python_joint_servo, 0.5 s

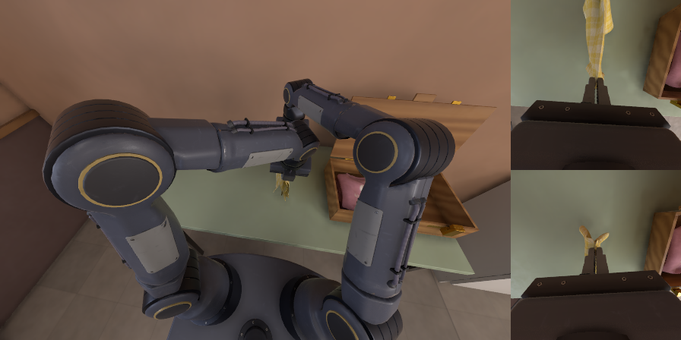R joints -32 43 -12 67 -13 74 27, 551 -39 182, 8 0 -100, -1 -100 0, 2. L joints -59 29 -17 100 -21 57 54, 402 -39 182, 27 1 -96, 0 -100 -1, 4. Torso joints 424. Base. Camera 48 11 651, 61 9 -79, 15 -99 0
right.servo_j([-0.558, 0.751, -0.203, 1.175, -0.228, 1.296, 0.467])
right.gripper.move(0.002)
left.servo_j([-1.036, 0.505, -0.292, 1.738, -0.370, 0.990, 0.938])
left.gripper.move(0.004)
torso.move(0.424)
base.move(0.000, 0.000, 0.000)

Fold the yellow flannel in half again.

right.servo_j([-0.552, 0.749, -0.205, 1.195, -0.231, 1.268, 0.464])
right.gripper.move(0.004)
left.servo_j([-1.031, 0.521, -0.291, 1.737, -0.370, 0.971, 0.941])
left.gripper.move(0.005)
